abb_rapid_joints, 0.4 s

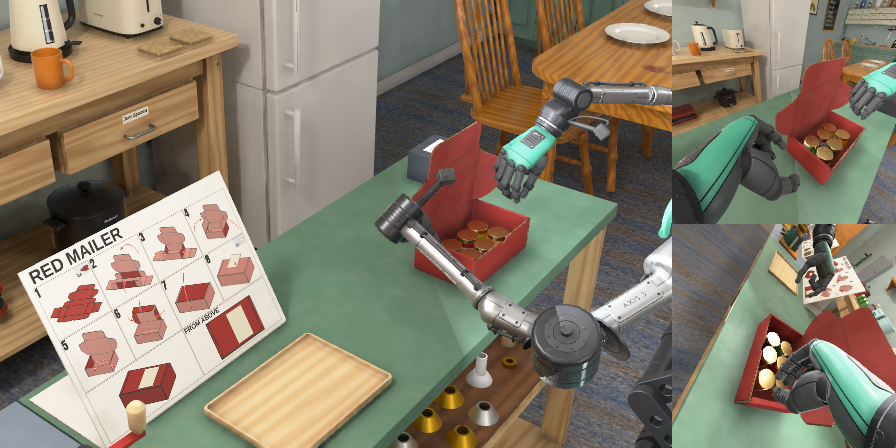R joints 79 53 -69 114 83 -62 -14, 482 -84 951, 12 -4 -99, 35 94 0, 8, tips 15 35 124, 21 59 125, 4 58 125, -12 59 121, -28 61 109. L joints 52 55 -34 89 108 -67 -3, 540 198 975, -26 -60 -76, -87 49 -9, 26, tips 15 -18 124, 15 -75 125, 6 -43 74, -10 -40 66, -21 -39 60. Torso joints 233. Base. Camera -76 1454 1805, 47 -72 -50, -83 -55 1
T_ROB_R: MoveAbsJ [79.0,53.3,-69.2,114.1,83.1,-61.6,-14.2], vmax, fine, tool0;
T_ROB_R: g_MoveTo 8.0;
T_ROB_R: Set_thumb [15.0,35.3,124.3];
T_ROB_R: Set_index [20.9,58.5,125.3];
T_ROB_R: Set_middle [4.1,58.1,125.4];
T_ROB_R: Set_ring [-12.4,59.0,121.4];
T_ROB_R: Set_little [-27.6,61.3,109.3];
T_ROB_L: MoveAbsJ [51.8,55.1,-33.9,89.1,108.3,-66.8,-2.7], vmax, fine, tool0;
T_ROB_L: g_MoveTo 26.1;
T_ROB_L: Set_thumb [15.0,-18.1,124.3];
T_ROB_L: Set_index [14.8,-75.2,125.5];
T_ROB_L: Set_middle [6.4,-43.4,74.1];
T_ROB_L: Set_ring [-9.6,-40.2,65.7];
T_ROB_L: Set_little [-21.0,-38.8,60.0];
Set_torso [232.9];
Set_base [0.0,0.0,0.0];

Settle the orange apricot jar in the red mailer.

T_ROB_R: MoveAbsJ [76.0,47.0,-72.4,109.1,76.7,-57.5,-19.1], vmax, fine, tool0;
T_ROB_R: g_MoveTo 8.4;
T_ROB_R: Set_thumb [15.0,35.1,124.3];
T_ROB_R: Set_index [20.9,58.7,125.4];
T_ROB_R: Set_middle [4.1,58.3,125.5];
T_ROB_R: Set_ring [-12.4,58.6,121.4];
T_ROB_R: Set_little [-27.7,61.3,109.3];
T_ROB_L: MoveAbsJ [46.3,54.8,-29.7,84.8,115.1,-61.2,1.7], vmax, fine, tool0;
T_ROB_L: g_MoveTo 25.8;
T_ROB_L: Set_thumb [15.3,-18.8,124.2];
T_ROB_L: Set_index [14.7,-75.0,125.5];
T_ROB_L: Set_middle [5.7,-43.3,74.3];
T_ROB_L: Set_ring [-9.7,-40.1,65.7];
T_ROB_L: Set_little [-20.7,-38.9,60.0];
